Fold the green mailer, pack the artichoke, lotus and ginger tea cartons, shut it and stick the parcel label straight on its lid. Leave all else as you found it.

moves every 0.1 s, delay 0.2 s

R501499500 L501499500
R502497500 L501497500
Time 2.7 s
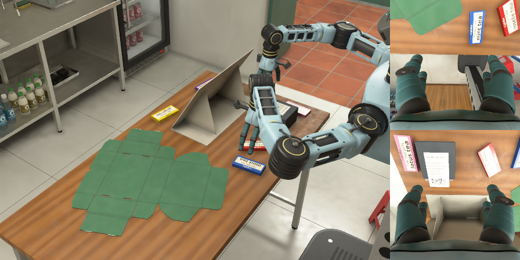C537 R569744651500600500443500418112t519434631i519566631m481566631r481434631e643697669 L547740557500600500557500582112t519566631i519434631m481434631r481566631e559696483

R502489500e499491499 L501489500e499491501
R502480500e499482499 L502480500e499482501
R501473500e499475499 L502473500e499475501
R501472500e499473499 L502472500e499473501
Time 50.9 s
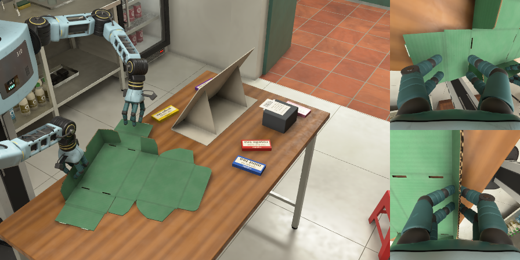C537 R386782561503600509404501527000t519495629i519507629m481507630r481494629e341709495 L431772632487591460475458413045t519530631i519469631m481469631r481530631e389701712

L496533525494499503500
L498525509
hold
hold
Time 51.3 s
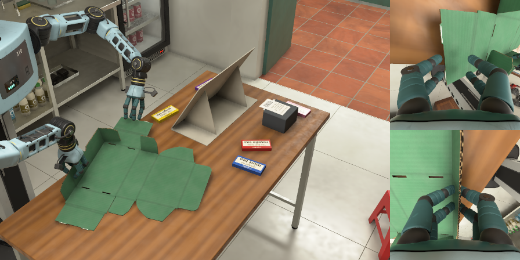C537 R386782561504599510404501527000t519495629i519507629m481507630r481494629e340709495 L428783646482584448478446419045t519530631i519469631m481469631r481530631e384704717

L498500500
hold
L498499499
Rm500462466 L496499491
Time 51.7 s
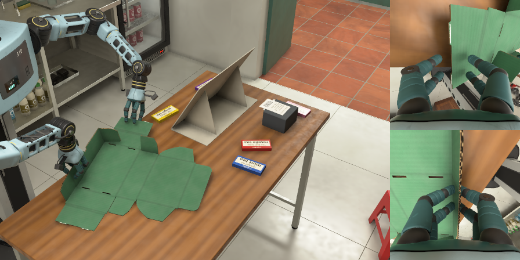C537 R386782561503599510404501527000t519495629i519507629m481507630r481494629e340709495 L428785646482584449478446419045t519530631i519469631m481469631r481530631e384704717

L494498483
L493494478501501499500
L493489477503501499500
R499500500500500500500 L493483479505500498500
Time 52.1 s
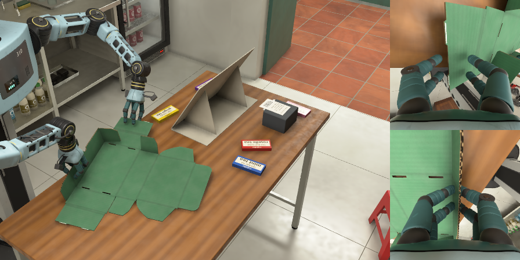C537 R386782561503599510404501527000t519495629i519507629m481507630r481494629e340709495 L427784643482584449478446419045t519530631i519469631m481469631r481530631e385705716

R499501501499500500500 L493479480508500497500
R499502501498500501500 L494479480510500496500e511489492
R500503502497500501500 L493481480512501496500m500501500
R500504502497500501500 L493482478513501495500
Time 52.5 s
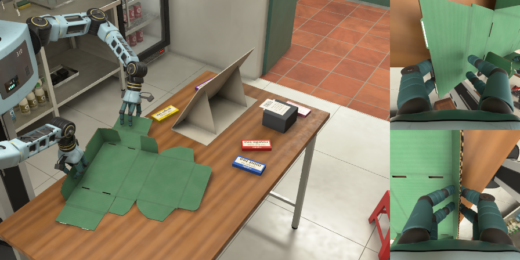C537 R386782561503600509404501527000t519495629i519507629m481507630r481494629e341710495 L425779636484588455476452415045t519530631i519469631m481469631r481530631e387702714

R500504502496500501500 L492482476513500495500
R499504502496500501500 L491481473514500494500
R499503502496499501500 L489482469514500494500m500501500
R500503502497499501500 L487482464514501494500
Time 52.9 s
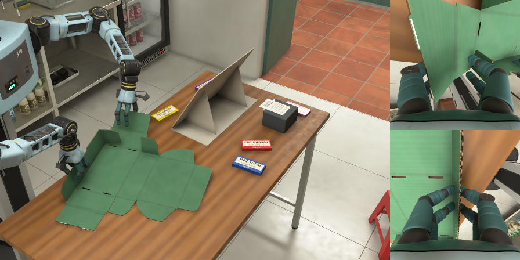C537 R386784561502600505404501527000t519495630i519507629m481507630r481494629e344710497 L423773628489595469474467409045t519530631i519469631m481469631r481530631e393699708

R500502502497500501500 L486482460514500495500
L485483455514500495500m500502500
L484486453513500496500i500502500
L484491453510500497500
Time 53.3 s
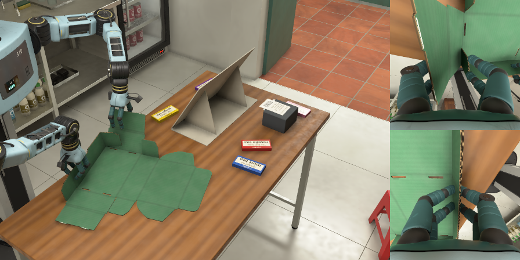C537 R386785562501600501404501527000t519495630i519507629m481507630r481494629e346711499 L419767616496599486472486405046t519530631i519469631m481469631r481530631e402697693

L485495456507500498500
L488498467504500498500
L492499479i500502499
L496500490501500499500i500502499
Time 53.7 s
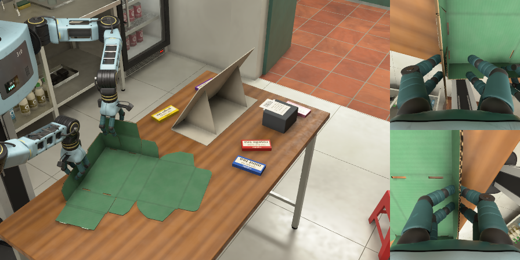C537 R386785562501600500404501527000t519495630i519507629m481507630r481494629e346711499 L414764600499600499472499404045t519530631i519469631m481469631r481530631e408696675

Li500503499
Lm500504499
hold
Li500504499m500505499
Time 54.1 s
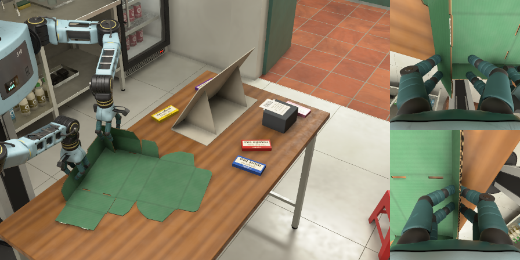C537 R386785562501600501404501527000t519495630i519507629m481506630r481494629e346711499 L413764596500600501472501404046t519530631i519468631m481468631r481530631e408696671

hold
hold
hold
Li500503500m500505500
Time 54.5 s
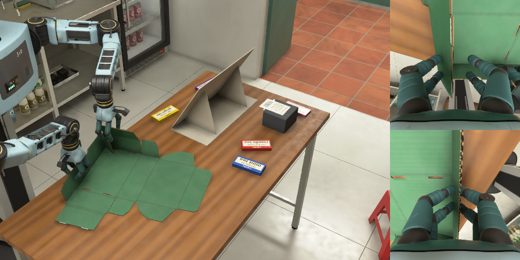C537 R386785562501600501404501527000t519495630i519507629m481506630r481494629e346711499 L413764596500600501472501404045t519530631i519469631m481468631r481530631e408696671

hold
hold
Li500503500
hold
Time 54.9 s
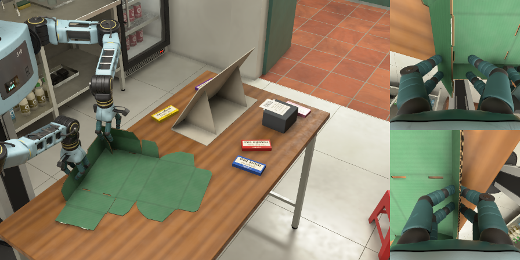C537 R386785562501600500404501527000t519495630i519507629m481506630r481494629e346711499 L413764596500600501472501404045t519530631i519469631m481469631r481530631e408696671

hold
Li500503500m500504499
hold
L500489507t500489501i500500501m500502500r500488500
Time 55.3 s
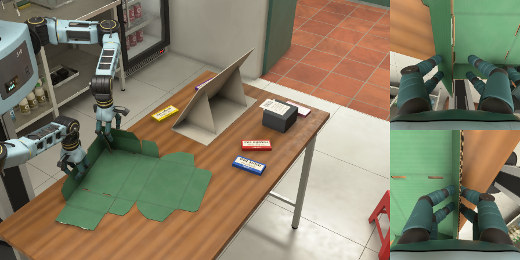C537 R386785562501600500404501527000t519495630i519507629m481506630r481494629e346711499 L413764596500600501472501404044t519530631i519470631m481469631r481530631e408696671

L504471518i500499500m500501500e499483518
L504460523499498500500t500494500i500502500m500502500r500495500
Rt499520488m500462465 L501463520499493500500t500500498i500511498m500511498r500496498
L494476510500487500500t500501498i500512497m500512497r500497497
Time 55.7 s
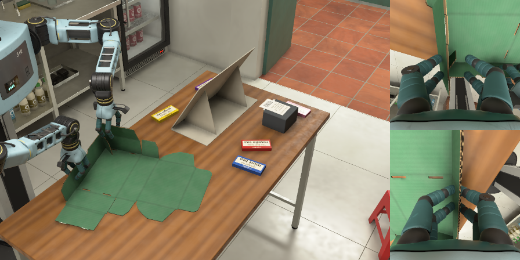C537 R386785562501600500404501527000t519495630i519507629m481507630r481494629e346711499 L414758599500600500472500404036t519521632i519469631m481470631r481522631e408692676

L488491500500482500500t500494498i500517496m500517496r500489496
L484501492500478501500i500512498m500512498r500491498
L482505489500477500500t500494499i500509498m500509498r500492498
L481506488500476500500t500500501i500499502m500499502r500501502
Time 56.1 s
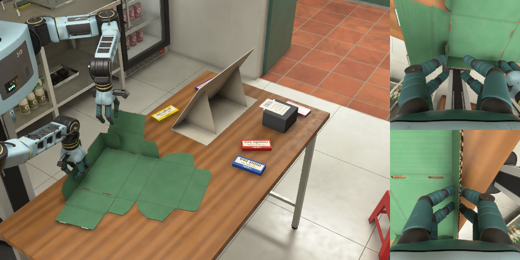C537 R386785562501600500404501527000t518495629i519507629m481506630r481494629e346711499 L412751602501600500488500401020t519519629i519483628m481483629r481516628e407690678

L480506488499476500500t500489497i500514495m500515495r500485495
L480506488499476500500t500504502i500495503m500495503r500505503
L480506488499476500500t500495499i500508498m500508498r500493498
L481506488499477500500t500507503i500489504m500490504r500511504
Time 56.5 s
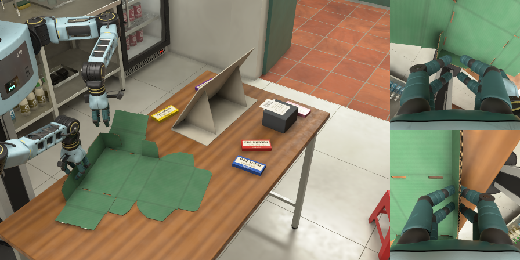C537 R386785562501600500404501527000t518495630i519507629m481507630r481494629e346711499 L406753598501600500517499402004t519512628i519491627m481492627r481508627e408691673

L481506488499477500500
L482507488499476500500
L484509490499476500500m500495501
L486512492499476500500
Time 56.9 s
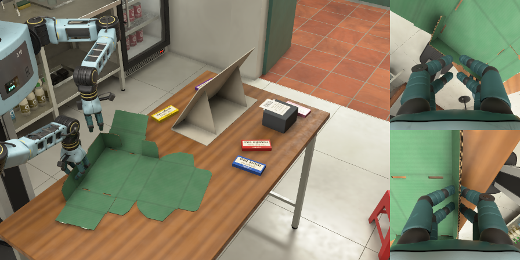C537 R386785562501600500404501527000t518495630i519507629m481507630r481494629e346711499 L399755593501600499545499410016t519517631i519485630m481485630r481515630e409692668

L489514494499476499500
L492516496500477499500
L495519498500477500500
L497521499499477500500
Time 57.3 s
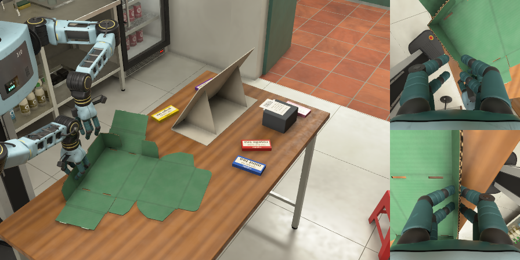C537 R386785562501600500404501527000t518495630i519507629m481507630r481494629e346711499 L395760590502600499569498428020t519518631i519482631m481482631r481517631e409695665

L498522500499477500500
L498525501499478499500
L499527501499481499500
L499531501499484499500
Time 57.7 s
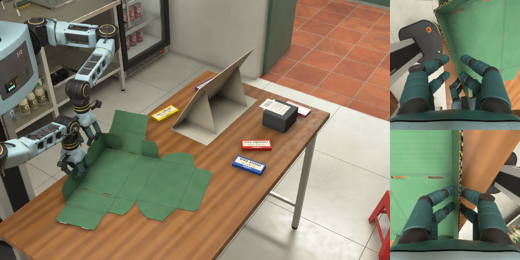C537 R386785562501600500404501527000t518495630i519507629m481507630r481494629e346711499 L394767589503600499586497450020t519518631i519482631m481482631r481518631e408700663

L499534501499488500500e497515496
L499532501500491500500
L499527501500494500500
L499518501
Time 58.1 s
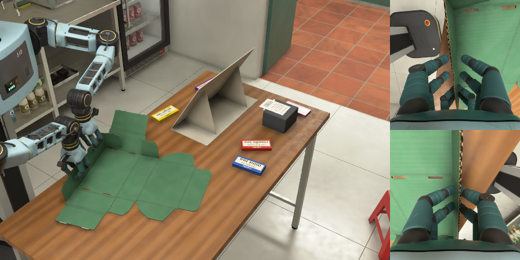C537 R386785562501600500404501527000t518495630i519507629m481507630r481494629e346711499 L394779590503600499594497467020t519518631i519482631m481482631r481518631e407705662

L499509501499498500500
hold
hold
hold
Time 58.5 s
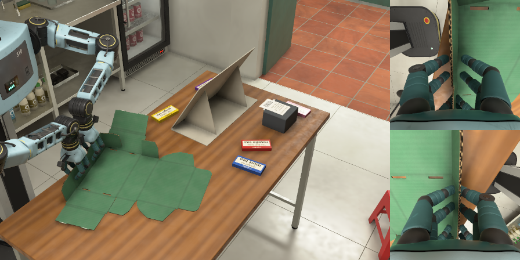C537 R386785562501600500404501527000t518495630i519507629m481507630r481494629e346711499 L394785590503600499596497471020t519518631i519482631m481482631r481518631e407707662

L500499501t500495500i500505500m500505500r500495500
L500499501501500501500
L500499501501500502500t500494500m500505500r500495500
L500499501501500503500t500494500i500505500m500505500r500495500
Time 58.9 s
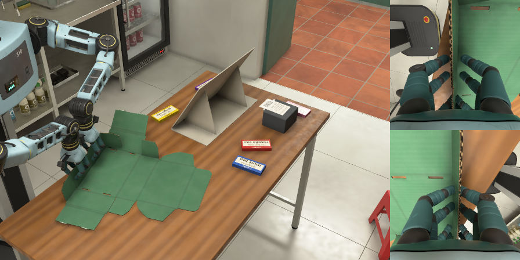C537 R386785562501600500404501527000t518495630i519507629m481507630r481494629e346711499 L394785590503600499596497472014t519515631i519485631m481485631r481515631e407707662

Rt501520489 Lt500494500i500505500m500505500r500495500
L499500501t500494500i500505500m500505500r500495500
Lt500494500i500505500m500505500r500495500
Lt500499500i500505500m500505500r500495500
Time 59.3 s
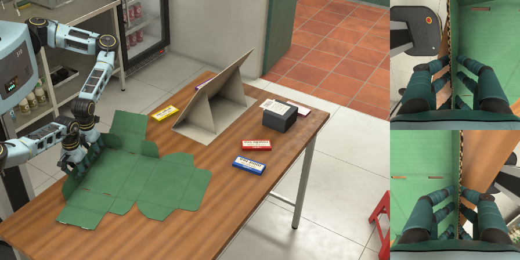C537 R386785562501600500404501527000t519495630i519507629m481507630r481494629e346711499 L394785590500600500596500472002t519508631i519490631m481490631r481509631e407708662

Lt500494497i500507497m500508497r500492497
Rt500515492i500469477m500468475r500529479 Lt500483490i500524486m500524486r500476486
Rt500505498i500488494m500488494r500511495 Lt500473482i500536472m500536472r500463471
Rt500499500i500501500m500501500r500499500 Lt500471480i500539467m500539467r500461466
Rt500497500i500503500m500503500r500497500 Lr500462467
Rt500495500i500505500m500504500r500495500 Lt500473481
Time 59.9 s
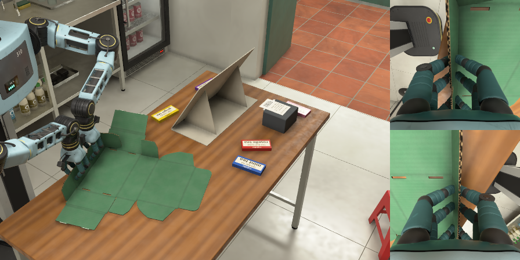C537 R386785562501600500404501527000t519494630i519508630m481507630r481494629e346711499 L394785590500600500596500472000t519505630i519493631m481493631r481506631e407708662

Rt500481500i500518500m500518500r500481501
Rt500477500i500522500m500523500r500476501 Lt500473482
Rt500482501i500517501m500518501r500482502
Rt500492501r500490501 L499499501
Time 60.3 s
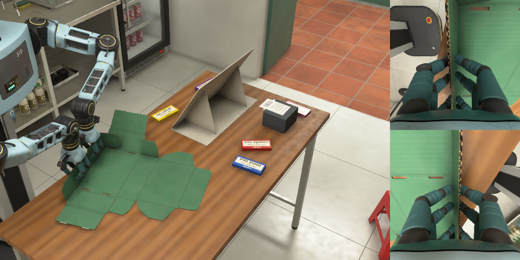C537 R386785562501600500404501527019t519482630i519518630m481517631r481484630e346711499 L394785590500600500596500472000t519505630i519493631m481493631r481505630e407708662

Rm500503500
R499500500
R497499496
R495499489
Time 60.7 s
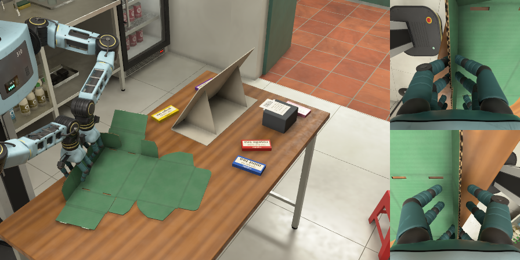C537 R386785562501600500404500527044t519470631i519530631m481531631r481470631e346711499 L394785590500600500596500472000t519505630i519493631m481493631r481505630e407708662

R491498477
R488497465
R484497453500501501500
R484496448
